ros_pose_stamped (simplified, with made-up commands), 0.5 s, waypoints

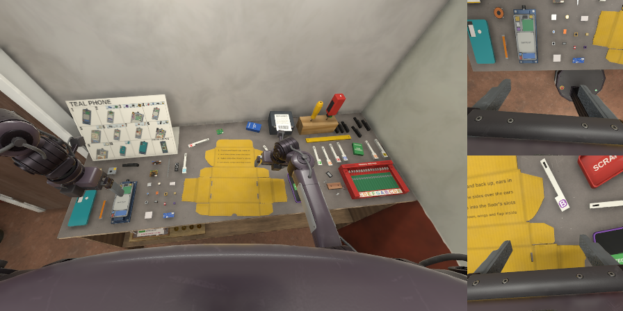R 536 -157 888, 24 9 -97, -1 -100 -10, 110. L 338 407 1068, 0 0 -100, 0 -100 0, 110. Base. Head 0 57. Camera 124 2 1612, 54 0 -84, 0 -100 0
right_pose: {position: {x: 0.5363, y: -0.1573, z: 0.8882}, orientation: {x: -0.991, y: 0.010, z: -0.122, w: 0.048}}
right_gripper: {position: 0.1100}
left_pose: {position: {x: 0.3380, y: 0.4065, z: 1.0683}, orientation: {x: 1.000, y: 0.000, z: -0.001, w: 0.001}}
left_gripper: {position: 0.1100}
base: {forward: 0.0000, left: 0.0000, turn_left: 0.000}
head: {pan: 0.000, tilt: 1.000}

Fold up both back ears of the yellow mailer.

right_pose: {position: {x: 0.5363, y: -0.1572, z: 0.8881}, orientation: {x: -0.991, y: 0.010, z: -0.122, w: 0.048}}
left_pose: {position: {x: 0.5061, y: 0.3312, z: 0.9931}, orientation: {x: 0.958, y: 0.009, z: 0.273, w: 0.090}}
base: {forward: 0.0000, left: -0.0001, turn_left: 0.000}
head: {pan: 0.002, tilt: 1.000}
